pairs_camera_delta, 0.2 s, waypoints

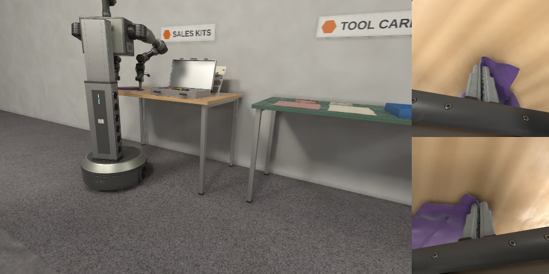R -651 -480 2192, -5 99 15, 8 16 -98, 2. L -908 -496 2212, -5 99 15, -8 -16 98, 2. Base. Camera 1007, 4 -96 -28

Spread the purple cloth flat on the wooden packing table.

R: position x=+0 y=+0 z=+0 rotation rx=-0.1 ry=+0.0 rz=-0.1 grip=+38 | L: position x=-1 y=+0 z=+0 rotation rx=+0.0 ry=+0.0 rz=+0.1 grip=+38 | base forward=+0 left=+0 turn_left=+0.0
